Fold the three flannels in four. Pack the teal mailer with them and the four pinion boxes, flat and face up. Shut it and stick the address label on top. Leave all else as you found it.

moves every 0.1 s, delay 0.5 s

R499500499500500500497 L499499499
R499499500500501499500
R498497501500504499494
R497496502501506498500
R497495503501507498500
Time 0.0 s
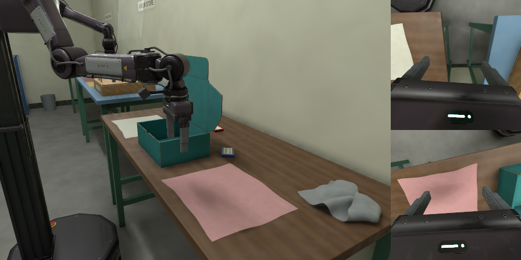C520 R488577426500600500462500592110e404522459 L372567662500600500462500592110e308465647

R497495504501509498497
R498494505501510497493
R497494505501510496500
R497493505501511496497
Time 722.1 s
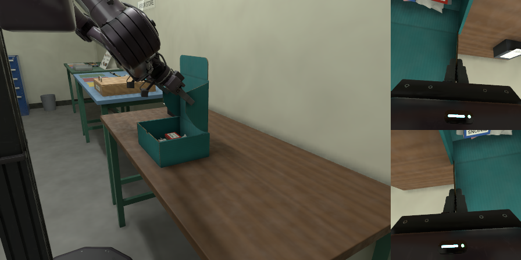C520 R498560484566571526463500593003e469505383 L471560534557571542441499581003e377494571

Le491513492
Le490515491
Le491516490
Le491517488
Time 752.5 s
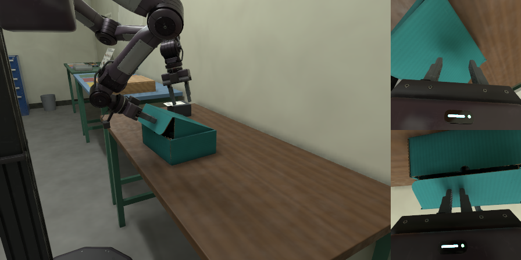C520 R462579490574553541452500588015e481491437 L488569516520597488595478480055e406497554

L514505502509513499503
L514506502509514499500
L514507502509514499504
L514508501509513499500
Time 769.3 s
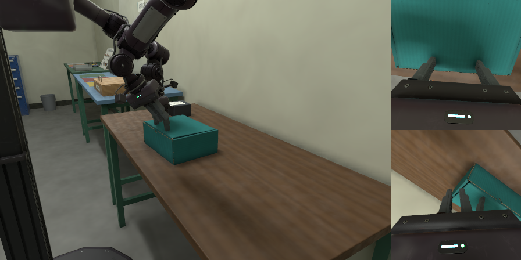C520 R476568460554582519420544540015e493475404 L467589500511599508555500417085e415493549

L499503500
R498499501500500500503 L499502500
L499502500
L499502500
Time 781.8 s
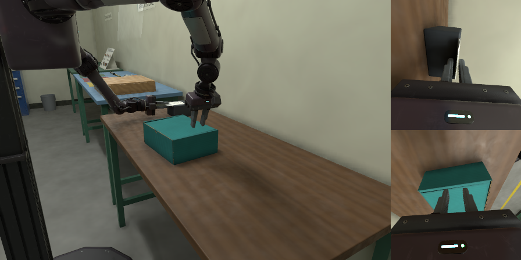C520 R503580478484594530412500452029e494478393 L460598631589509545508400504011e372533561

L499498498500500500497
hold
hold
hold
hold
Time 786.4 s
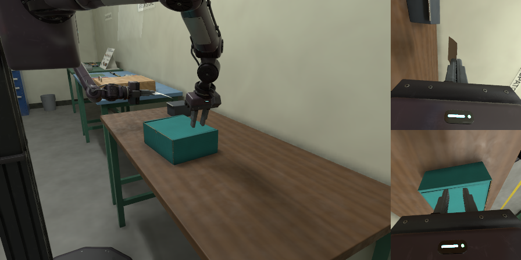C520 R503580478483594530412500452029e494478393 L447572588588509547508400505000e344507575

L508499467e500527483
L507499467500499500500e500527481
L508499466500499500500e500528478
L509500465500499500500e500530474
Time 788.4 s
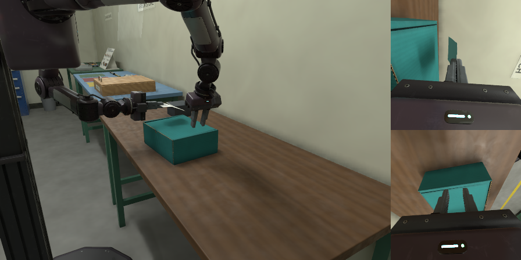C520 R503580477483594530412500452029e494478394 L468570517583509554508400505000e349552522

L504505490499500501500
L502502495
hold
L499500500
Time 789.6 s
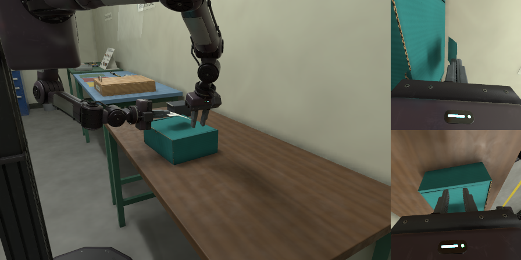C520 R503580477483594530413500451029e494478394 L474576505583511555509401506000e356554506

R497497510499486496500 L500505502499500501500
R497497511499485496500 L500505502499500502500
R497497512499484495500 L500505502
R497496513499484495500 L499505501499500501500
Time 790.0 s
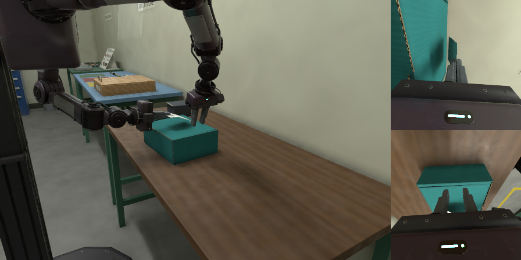C520 R503579480483595526420503440029e495476398 L475578505583512555510401507000e357554506

R497496513499484495500 L499504500
R497497512499483495500e498491523 L498504500499500501500
R497497512499483495500 L498504500499500501500
R497497513499484495497 L498504499499500501500
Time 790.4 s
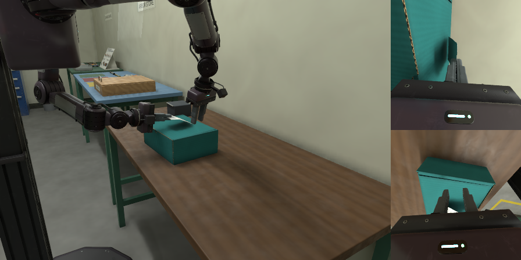C520 R502578485484596521436506423029e495474406 L476580506582515555513401508000e357554506

R496497513499484495497 L498504499499500501500
R496498512499484496500 L498504500499500501500
R496498512499485496500 L498504500499500501500
R495499511499486496500 L498504499
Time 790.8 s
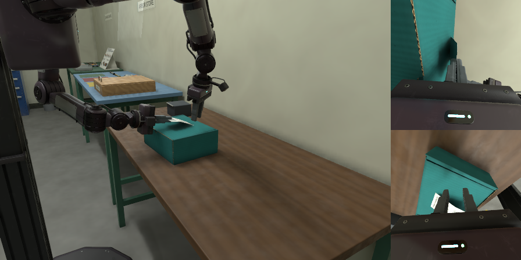C520 R502577491486598516459509409029e495471415 L476582506582517555514401509000e357554505

R495500511499486496500 L498503499500500501500
R494501512499486495500 L498503499
R494502513499486495500e495505518 L498502500499500501500
R494503513499486496500 L498501500
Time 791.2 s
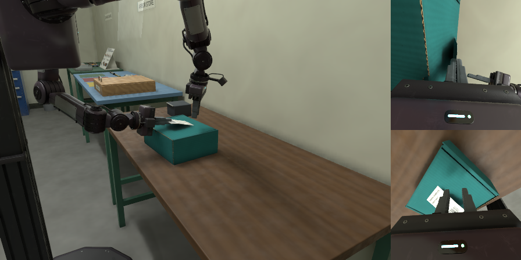C520 R501576496489599511483509402026e494468424 L476585506582519555516402511000e357554505

R492505513499486496500 L499501500
R492506513499486496500
R493507514500486496500
R494507514500487496500e493507516
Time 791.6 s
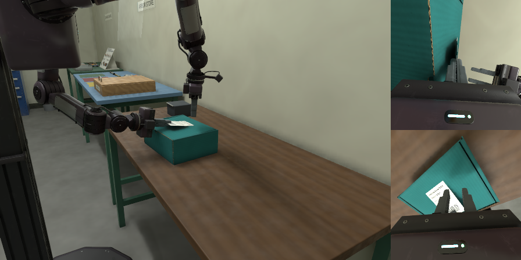C520 R499576502494600507506508400026e491467432 L475586505581521554517402511000e357554504

R493507512499487496500e493511516
R493506511499488496500e494509513
R494506511500489497500e493505513
R495505510500490497500e493504512
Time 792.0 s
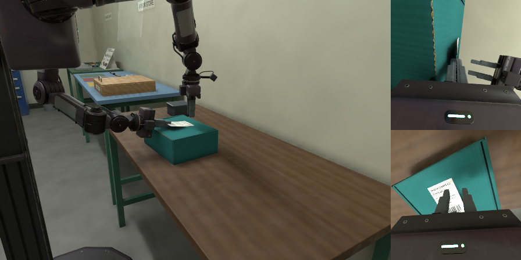C520 R496579508498600505528505404026e489469441 L475587506581521554518402512000e357554504

R496504508499492497500e493505512
R496503505499494498500e496505507
hold
R499500500
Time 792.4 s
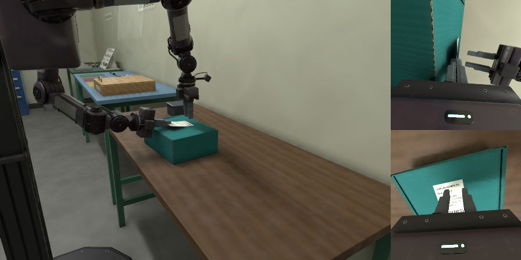C520 R494582513503600504546502411026e486472447 L475587506581521554518402512000e357554504

hold
hold
hold
hold
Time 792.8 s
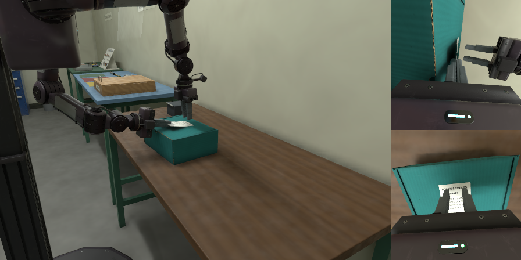C520 R492585517506600503556500417026e483473452 L475587506581521554518402512000e357554504

R499499500
L499500500
hold
R498499499
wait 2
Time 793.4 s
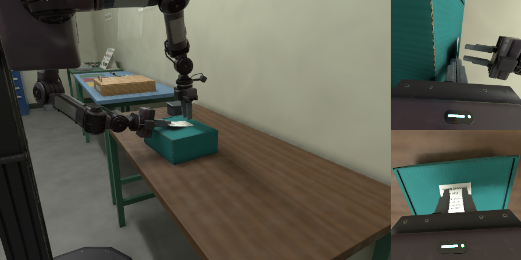C520 R492584517506600503555500417026e483474452 L475587506581521554518402512000e357554504

R500501500
R500504500
R499507500
R499508500
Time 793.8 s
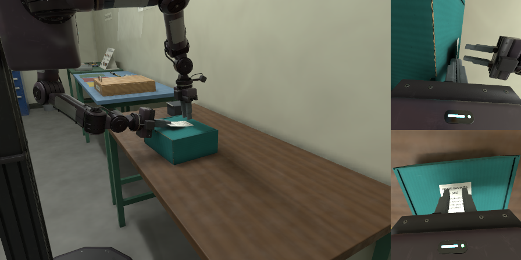C520 R492584517506600503555500417026e483474452 L475587506581521554518402512000e357554505

R499507500
R499506500e501510501
R499504500e502511500
R500503499e501508500
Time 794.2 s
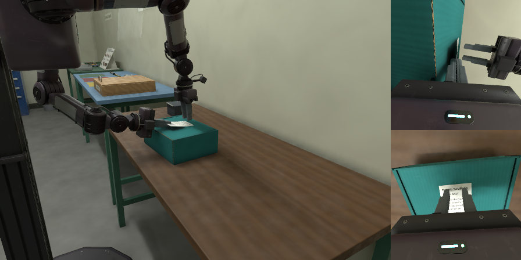C520 R492586517506600503555500417026e483474452 L475587506581521554518402512000e357554505

R500502499e500505501
R499502499e499504501
R499502499
hold
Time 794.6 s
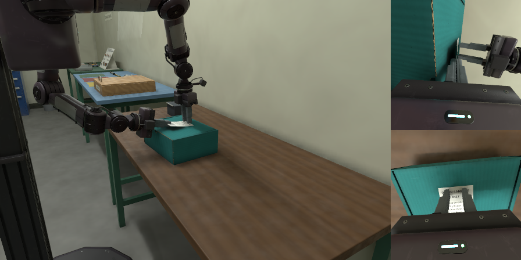C520 R492589518506600503555500417026e483478453 L475587506581521554518402512000e357554505

R499501499
hold
hold
hold
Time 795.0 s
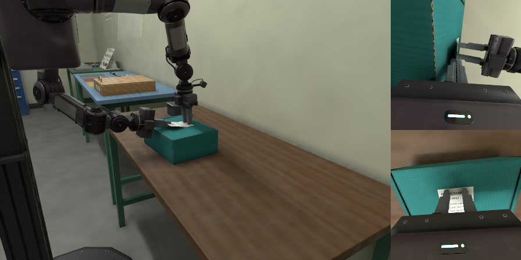C520 R493590518506600503555500417025e483480453 L475587506581521554518402512000e357554504

hold
L499498499500500500507
L499498499500500500510
L498498499
L498497499500500500515
hold
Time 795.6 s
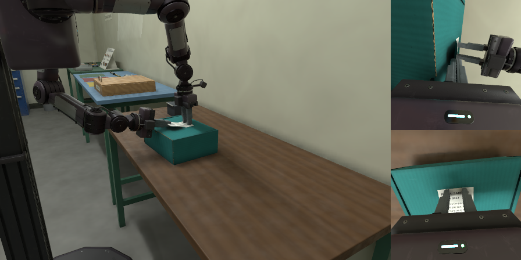C520 R492590517506600504555500417025e483480453 L475587506581521554518402512000e357554504

L499498499
hold
L499499500
L497499499
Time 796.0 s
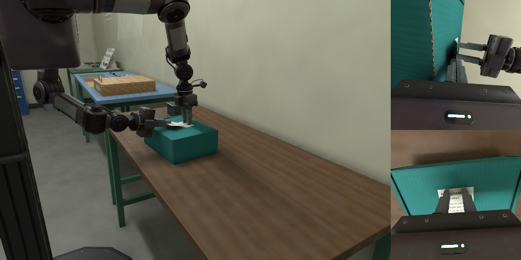C520 R492590517506600504555500417025e483480452 L475586506581521554518402512005e357554505

L495499497
L493499495
L491499494
L490498494
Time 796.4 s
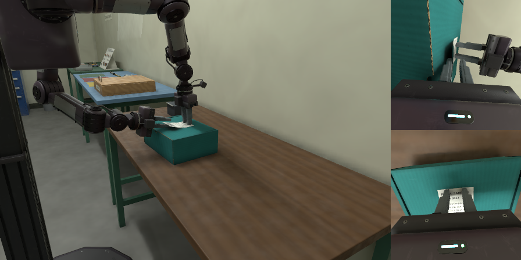C520 R492591517506600504555500417025e483480453 L475586506581521554518402512015e357554505

L491498494
L492499494
L493499496501500500504
L492497500500501500500
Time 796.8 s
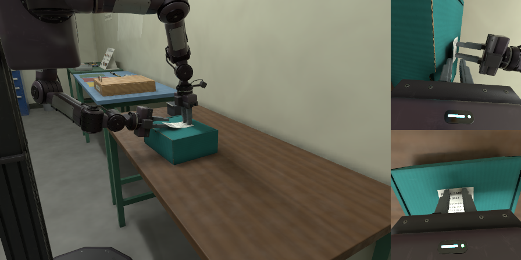C520 R492591517506600504555500417025e483480452 L473586504581522554518402512015e356554504

L491495505499502500508
L489494511499504501500
L486492517499506502503
L484491521499507502500
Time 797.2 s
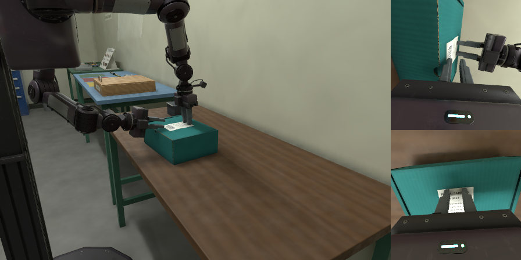C520 R492591517506600504555500417026e483480452 L469585502581521554518402512015e353553503

L483490523499507502504
L483490523499507502500e480485541
L484491522499506502504e482482541
L484492522499505503500e483481536
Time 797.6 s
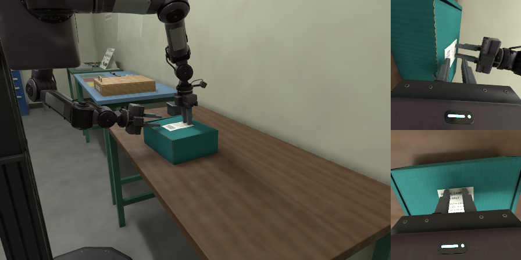C520 R492591517506600504555500417026e483480453 L465583505583523550520403512026e348553509

L483493523498504504504
L482493524498504505500
L482493526499504505505
L481494527499504505500
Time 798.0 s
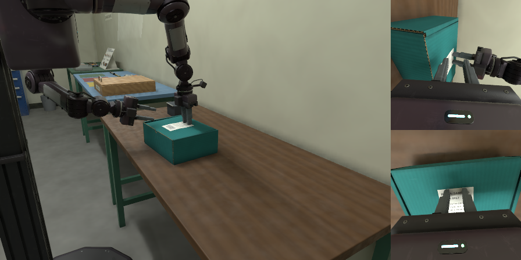C520 R492591517506600503555500417025e483480452 L457579516587527540525404511034e338547526

L480494527498504505504
L480494527498503505500
L481494527499503505504
L482494526499503504500
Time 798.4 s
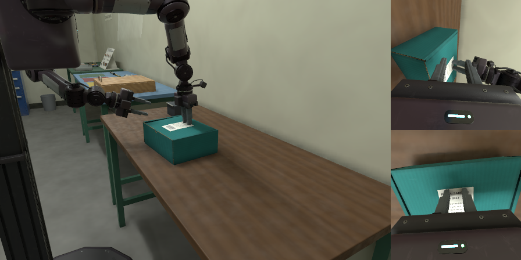C520 R492591517506600503555500417025e483480452 L450576527588534534532406512043e330537542

L483494524498503504504
R499500499 L485495522498503504500
L486496519499503503505
L488497516500502503500
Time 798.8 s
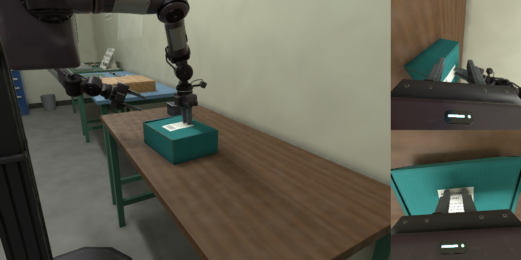C520 R492591518506600503555499417025e483480452 L441574540586542528540409512051e325519558

L491497512500502502500
L495497506
L497499501500500501500
hold
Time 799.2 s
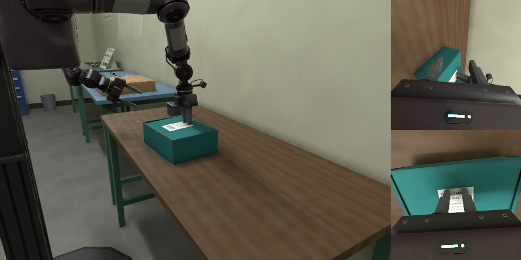C520 R492591518506600503555499417025e483480452 L434572551585548523546412513060e326496570

hold
L500499499
hold
R498500498
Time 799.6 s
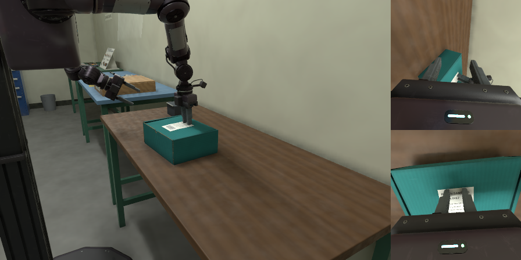C520 R492591518506600503555499417025e483480452 L431571556584550520549413512060e330484574

R495500496
R493500494
R493500494
R494500494
R493500494
R493500494
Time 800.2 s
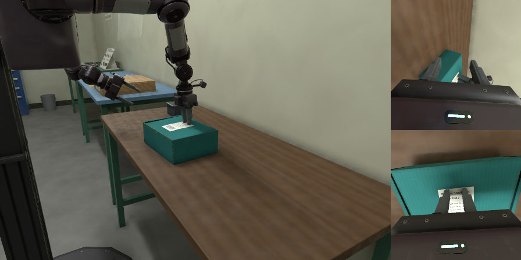C520 R492591518506600503555499417025e483480452 L431571556584550521549414512060e330484574

R493500494
R493500494
R494500494
R494500494
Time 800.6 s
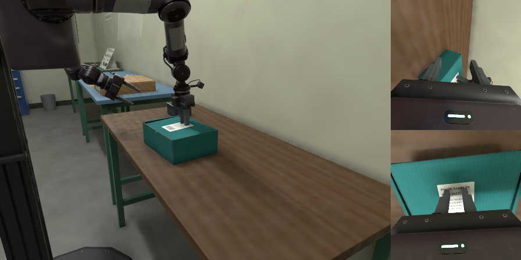C520 R489591516506600503555500417026e484480451 L431571556584550521549414512060e330484574

R493500494
R493500494
R494500494
R494500494
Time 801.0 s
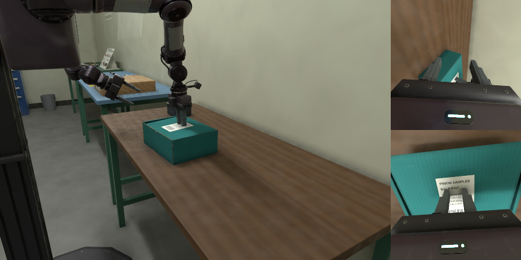C520 R487591514506600504555500417026e485479449 L431571556584550521549414512060e330484574

R493500494
R493500494
R493500494
R493500494
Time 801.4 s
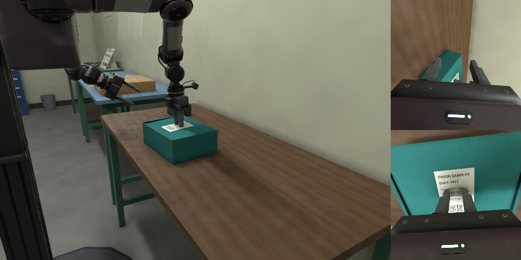C520 R484591512506600504555500417026e486479448 L431571556584550521549414512060e330484574

R493500494
R493500495
R493500494
R493500494
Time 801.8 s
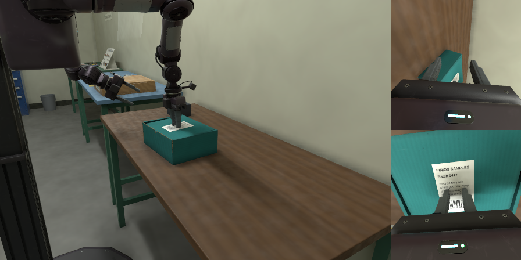C520 R481591510506600503555500417026e486479447 L431571556584550521549414512060e330484574

R493500494
R493500494
R494500494
R493500494
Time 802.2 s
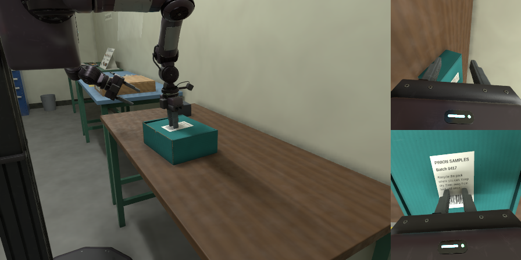C520 R478591508506600503555500417025e487479446 L431571556584550521549414512060e330484574

R493500495
R495500496
hold
R499500498
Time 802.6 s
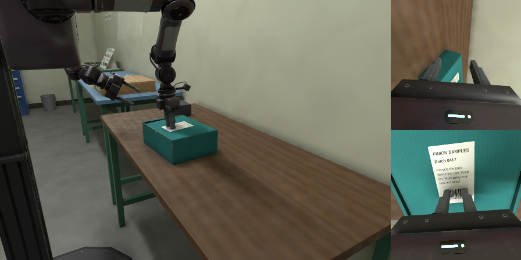C520 R475591506506600503555500417026e487479445 L431571556584550521549414512060e330484574

hold
hold
hold
R500497498500499500503
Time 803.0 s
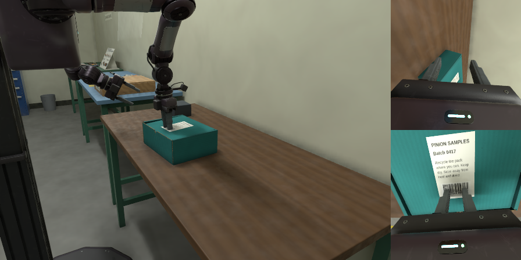C520 R473592505506600504555500417026e488479444 L431571556584550521549414512060e330484574

R500494498
R500491499
R500490499
R500489499
R500488498500500500509
R500487496501500499500
R501486493501500498507e502488494
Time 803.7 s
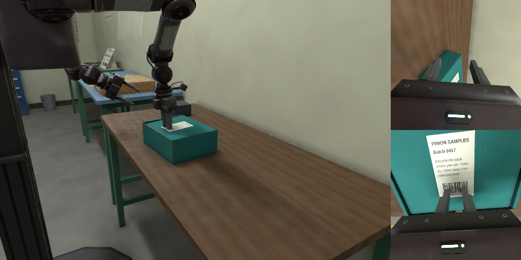C520 R473591504506600503556500417026e488478444 L431571556584550521549414512060e330484574

R502485488502501498500e503485490
R503484483503500497508e506488483
R504484479503500496500e507489479
R506484477503500495507e506487478
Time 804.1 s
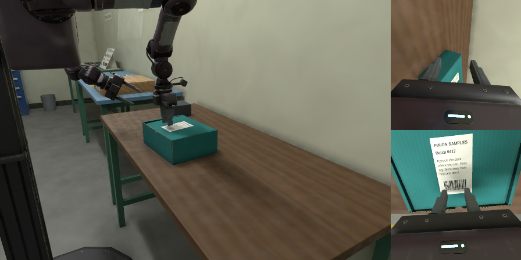C520 R473586504506600503556499417038e488476443 L431571556584550521549414512060e330484574

R506486477503500495500
R506489477503500495505
R508492475503500495500
R510493472503500495503
